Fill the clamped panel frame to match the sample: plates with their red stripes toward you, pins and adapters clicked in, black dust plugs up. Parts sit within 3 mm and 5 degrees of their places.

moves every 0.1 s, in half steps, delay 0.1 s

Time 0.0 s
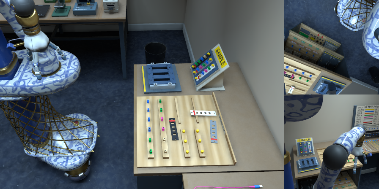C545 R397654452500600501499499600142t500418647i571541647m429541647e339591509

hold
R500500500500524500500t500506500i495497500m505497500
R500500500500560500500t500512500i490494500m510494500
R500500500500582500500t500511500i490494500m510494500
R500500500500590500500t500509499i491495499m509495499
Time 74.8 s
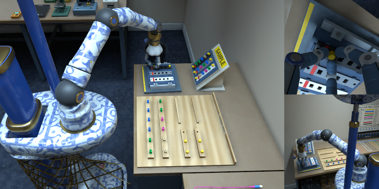C545 R515723534500600500600500499013t500487647i513507646m487508646e461624485

Rt500505500m504498500
Rt500499500i498499500m499500500
Rt500504497i495497497m506497497
Rt500509495i489494494m511493493
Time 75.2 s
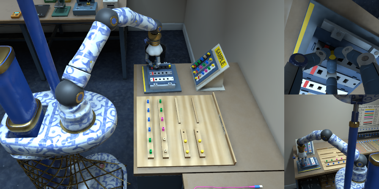C545 R515723534500600500600500499010t500489647i511506647m487507647e461624485

Rt500511494i488493492m513492492
R500498500t500508496i491495494m510494494
R500496500i491495495
hold
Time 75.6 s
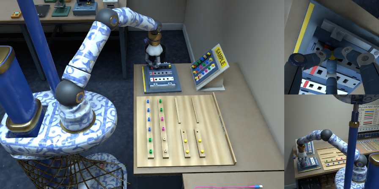C545 R515723534500600500600500499007t500491646i511506646m489507646e461624485

R503496499
R503498499
R500502500
hold
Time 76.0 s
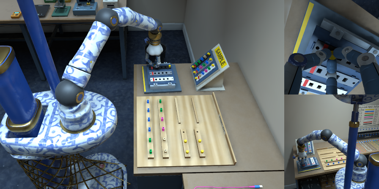C545 R515723534500600500600500499007t500491646i511506646m489507646e461624485

hold
R501500498
hold
hold
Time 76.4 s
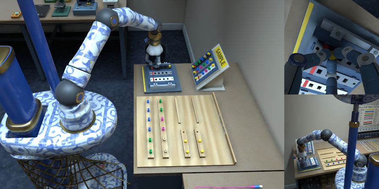C545 R515723534500600500600500499007t500491646i511506646m489507646e461624485

Rt500504498i495497497m505497497
Rt500501500i499500500m501500500
Rt500499500i501500500m499500500
Rt500498500i501501500m499501500
Rt500498499i502501499m498501499
Rt500497500i502501500m498501500
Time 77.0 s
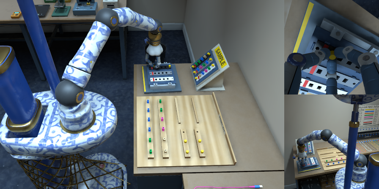C545 R515723534500600500600500499011t500488646i512507646m487508646e461624485

Rt500493500i505503500m495503500
Rm496502501
Rt500495500m498501500
hold
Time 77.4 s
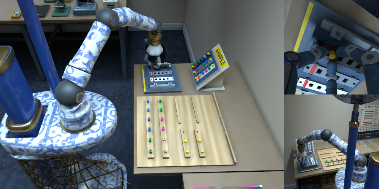C545 R515723534500600500600500499022t500481646i517509646m483510646e461624485

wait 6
R500500500
R502502501
hold
R500500500
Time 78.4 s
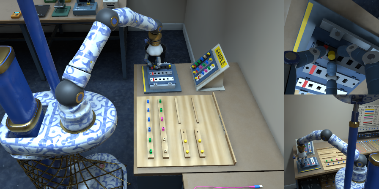C545 R515724534500600500600500499023t500481646i517510646m483510646e461624485

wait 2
Rt500502500i499500500m502499500
Rt500504500i497498500m503498500
Ri497498501
Rt500504500i497498500m504498500
Rt500504500i496498500m504498500
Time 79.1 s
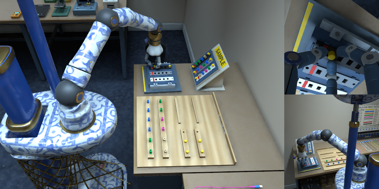C545 R515724534500600500600500499017t500484646i515508647m486508646e461624485

Rt500504500i496498500m504498500
Rt500504500i496498500m504498500
Rt500500501i496498500m499500500
Rt500502499i497498498m503498498
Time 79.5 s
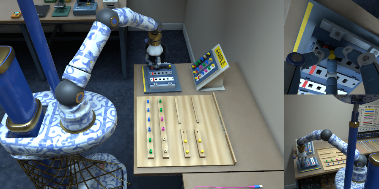C545 R515723534500600500600500499010t500488647i512507647m489507647e461624485

Rt500506496i492496495m509495495
Rt500509495i490494494m512493493
Rt500508496i491495495m511494494
hold
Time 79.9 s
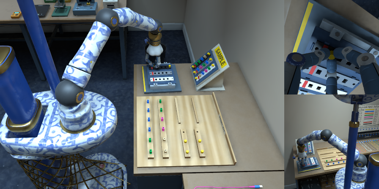C545 R515724534500600500600500499008t500489646i510506646m490506646e461624485

hold
R499498497
R498496495
hold
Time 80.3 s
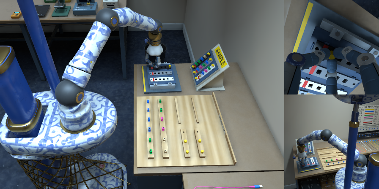C545 R515723534500600500600500499008t500489646i511506646m490506646e461624485

R498496499
R500494500
R500492500
R500492500
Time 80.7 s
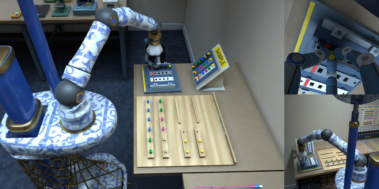C545 R515723533500600500600500499008t500489646i511506646m490506646e461623484

R500490500
R500490500
R500492500
hold
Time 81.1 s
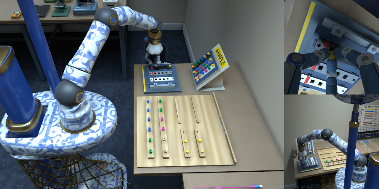C545 R515720534500600500600500499008t500489646i511506646m490506646e461622484

R500498500
hold
hold
R500486500
R496474499
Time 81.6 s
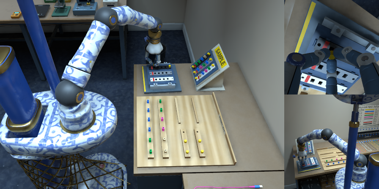C545 R515720534500600500600500499008t500489646i511506646m490506646e461622484

R484474497
R472484496
R469498497
R476512496
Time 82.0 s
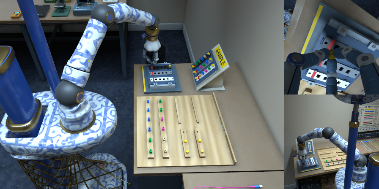C545 R511715533501600500600499499008t500489646i511506646m490506646e458619482

R488516498
R496514499499500502500
R500508500
hold
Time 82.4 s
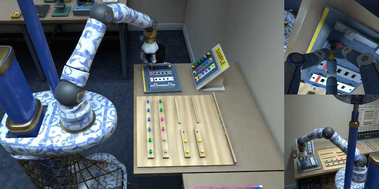C545 R508719533500600500600500499008t500489646i511506646m490506646e456618482

R498500499
hold
R500500500i490495494m511493494
R502506501t500508496i489494494
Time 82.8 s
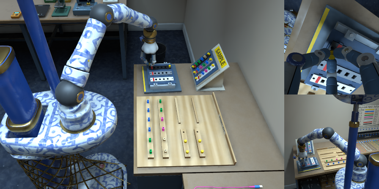C545 R508719533500600500600500499008t500489646i510506646m490506646e457618482

R501512503
R499514502
R500514500
R501514498
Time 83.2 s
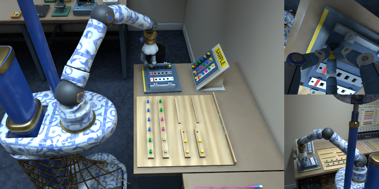C545 R508721533500600500600500499007t500489646i510506646m490506646e457619483

R500514500
R500514500
R500514500t500509495m513493492
R500516500t500511494i488493492m515492491
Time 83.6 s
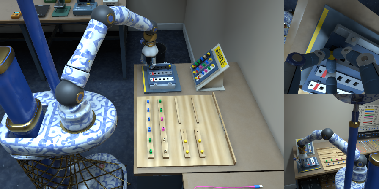C545 R508724533500600500600500499007t500489646i510506645m489506646e458621484

R500518500t500512494i486492491m516491490
R499516502m517491490
Ri485491491
Rt500512494
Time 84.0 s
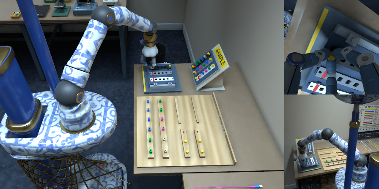C545 R508724533500600500600500499006t500489645i509505645m489505645e458621484

hold
R499514502
R499504502i486492492m516492491
R499492502
R499492502t500511495m515492491
Rt500510495i487492492m515492491
Rt500509495i488493493m514493492
